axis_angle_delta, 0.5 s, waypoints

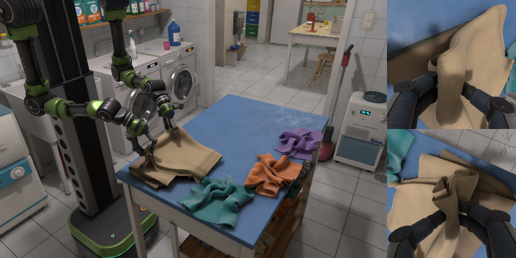R 509 -85 971, 34 9 -94, -81 -49 -34, 3, tips 0 -11 142, 12 9 144, -12 10 144. L 512 81 969, 34 -8 -94, 82 -46 34, 2, tips 0 11 143, 12 -9 144, -12 -9 144. Base. Camera 1229 -746 1638, -51 70 -51, 82 58 -3

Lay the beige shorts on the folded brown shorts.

right position: -4.7 -0.1 -4.3; rotation: 0.25 -0.97 0.00 7.7; gripper: 0.0; thumb: 0.0 2.4 -1.4; index: 0.0 -1.7 -0.9; middle: 0.0 -1.9 -0.9
left position: -4.7 0.0 -4.3; rotation: -0.24 -0.97 0.00 7.8; gripper: 0.0; thumb: 0.0 -2.5 -1.4; index: 0.0 1.9 -0.9; middle: 0.0 1.9 -0.9
base: 0.0 0.0 0.0
